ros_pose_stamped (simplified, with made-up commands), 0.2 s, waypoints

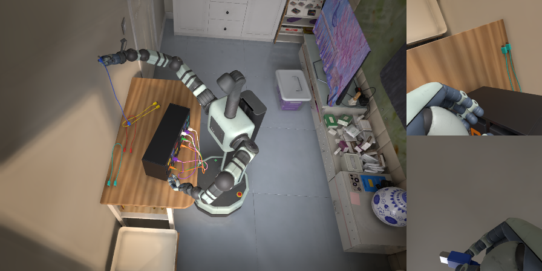R 565 -466 692, 52 65 54, 85 -47 -25, 3, tips 12 27 105, 13 49 106, 6 37 55, -8 36 48. L 467 61 187, 3 -100 8, -50 5 87, 24, tips 12 -21 104, 18 -58 106, 3 -57 105, -10 -58 102. Base. Camera 724 689 1658, -32 -45 -83, -85 52 5
right_pose: {position: {x: 0.5648, y: -0.4663, z: 0.6918}, orientation: {x: -0.457, y: -0.139, z: -0.725, w: 0.497}}
right_gripper: {position: 0.0033}
right_thumb: {thumb_x: 0.0124, thumb_y: 0.0272, thumb_z: 0.1050}
right_index: {index_x: 0.0134, index_y: 0.0489, index_z: 0.1061}
right_middle: {middle_x: 0.0058, middle_y: 0.0374, middle_z: 0.0547}
right_ring: {ring_x: -0.0084, ring_y: 0.0357, ring_z: 0.0479}
left_pose: {position: {x: 0.4669, y: 0.0611, z: 0.1874}, orientation: {x: 0.659, y: -0.163, z: 0.200, w: 0.706}}
left_gripper: {position: 0.0236}
left_thumb: {thumb_x: 0.0125, thumb_y: -0.0214, thumb_z: 0.1041}
left_index: {index_x: 0.0176, index_y: -0.0579, index_z: 0.1056}
left_middle: {middle_x: 0.0035, middle_y: -0.0573, middle_z: 0.1051}
left_ring: {ring_x: -0.0104, ring_y: -0.0578, ring_z: 0.1022}
base: {forward: 0.0000, left: 0.0000, turn_left: 0.000}

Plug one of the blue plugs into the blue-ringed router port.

right_pose: {position: {x: 0.5648, y: -0.4663, z: 0.6919}, orientation: {x: -0.457, y: -0.139, z: -0.725, w: 0.497}}
right_gripper: {position: 0.0000}
right_thumb: {thumb_x: 0.0131, thumb_y: 0.0375, thumb_z: 0.1020}
right_index: {index_x: 0.0143, index_y: 0.0386, index_z: 0.1032}
right_middle: {middle_x: 0.0058, middle_y: 0.0374, middle_z: 0.0546}
right_ring: {ring_x: -0.0084, ring_y: 0.0358, ring_z: 0.0478}
left_pose: {position: {x: 0.4669, y: 0.0611, z: 0.1874}, orientation: {x: 0.659, y: -0.163, z: 0.200, w: 0.707}}
left_gripper: {position: 0.0235}
left_thumb: {thumb_x: 0.0126, thumb_y: -0.0211, thumb_z: 0.1041}
left_index: {index_x: 0.0176, index_y: -0.0578, index_z: 0.1056}
left_middle: {middle_x: 0.0035, middle_y: -0.0575, middle_z: 0.1051}
